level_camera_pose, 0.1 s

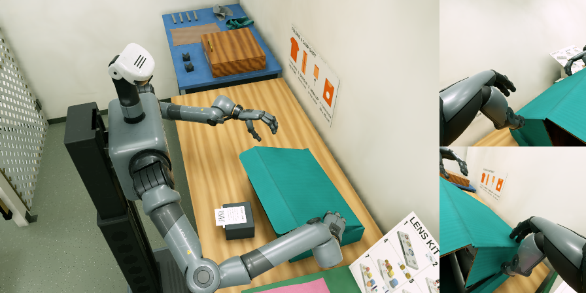R 287 1067 698, -3 90 43, 60 -32 73, 58, tips 16 10 124, 27 84 125, 6 85 125, -16 84 121. L 129 990 1102, 52 74 -43, -79 61 9, 58, tips 17 -10 124, 27 -84 125, 6 -84 124, -16 -85 121. Base. Camera 1214, -4 69 72, 100 6 0
R572767424497590543560468573058t500500500i500500500m500500500r500500500 L532747526552574457421561509058t500500500i500500500m500500500r500500500 B500500500

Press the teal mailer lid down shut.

R572766424495592539560472575058m500499500 L528741522557574464422563507060t500501500
